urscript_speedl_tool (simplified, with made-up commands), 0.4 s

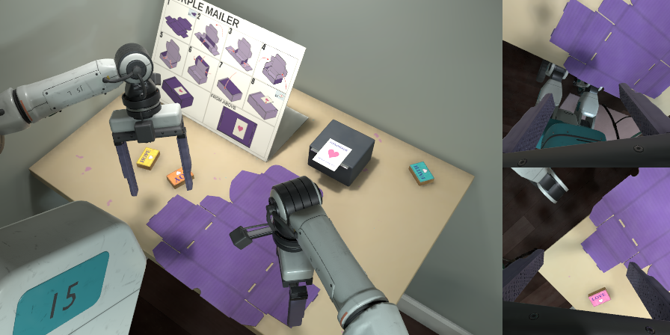R 53 916 459, 0 100 0, -11 0 99, 128. L -194 898 669, 9 93 -35, 99 -7 7, 100. Base. Camera 1087, -1 78 62, 100 1 0

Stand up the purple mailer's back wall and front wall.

right: speedl(in_tool([-0.037, 0.065, 0.110, 0.00, -0.02, 1.14]), a=5)
right: rq_move(0)
left: speedl(in_tool([0.042, 0.066, -0.009, -0.23, -0.41, -0.82]), a=5)
left: rq_move(78)
set_base([0.000, 0.000, 0.000])
